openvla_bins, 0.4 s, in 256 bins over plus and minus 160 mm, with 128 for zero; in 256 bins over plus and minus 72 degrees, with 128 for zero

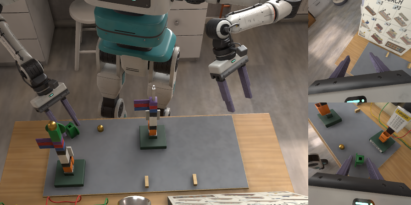R -317 97 1312, 42 82 39, -69 57 -46, 54. L 284 -4 1153, 35 85 40, -75 51 -42, 78. Base. Camera 1148, 1 -62 -78

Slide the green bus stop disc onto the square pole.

129 136 135 128 128 128 41 128 128 128 128 128 128 156 128 128 128
